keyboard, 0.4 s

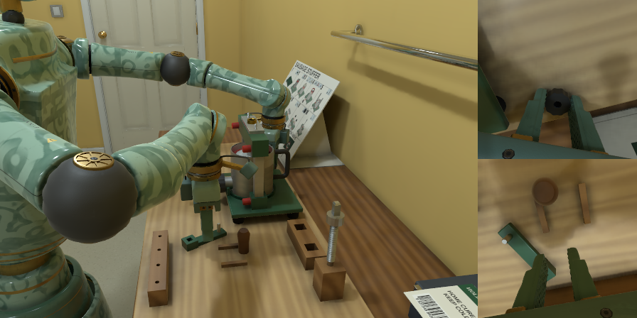R -66 416 619, 0 100 0, 16 0 -99, 25. L 94 455 1010, 0 100 0, 36 0 93, 27. Base. Camera 485, 0 39 92, 100 1 0

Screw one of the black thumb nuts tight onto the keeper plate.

L> r21 x25
